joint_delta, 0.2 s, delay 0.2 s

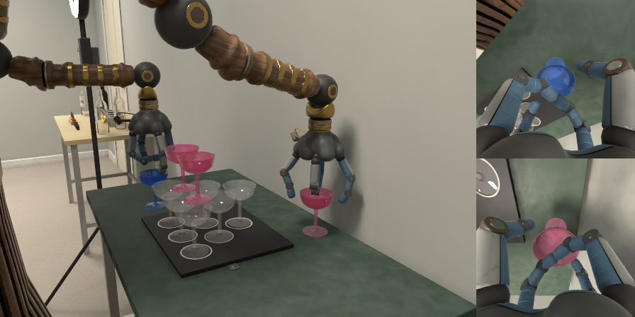R joints -3 31 -8 42 4 -74 53, 732 -173 110, 0 0 -100, 71 -71 0, 115, tips 0 -67 179, 8 0 149, 0 68 179, -8 0 148. L joints -28 -20 18 108 6 -88 -71, 393 233 142, 0 0 -100, -13 99 0, 116, tips 0 68 179, 8 0 148, 0 -68 179, -8 0 149. Torso joints 694. Base. Camera 78 -973 486, 44 86 -26, 89 -46 -1

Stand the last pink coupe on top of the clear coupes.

R500501500498500502499482t500514500i492500493m500489500r506500494 L500500500500500500500499i493500494m500500500r508500494 B500500500
